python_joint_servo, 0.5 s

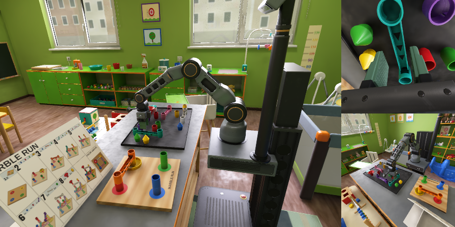R joints 1 40 85 0 54 -5, 585 -7 85, 0 0 -100, 7 -100 0, 39. Torso joints 444. Base. Camera 145 996 624, 24 -89 -40, -97 -24 -4
arm.servo_j([0.015, 0.702, 1.490, 0.003, 0.946, -0.091])
arm.gripper.move(0.039)
torso.move(0.444)
base.move(0.000, 0.000, 0.000)

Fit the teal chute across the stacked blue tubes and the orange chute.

arm.servo_j([0.017, 0.771, 1.494, 0.004, 0.873, -0.093])
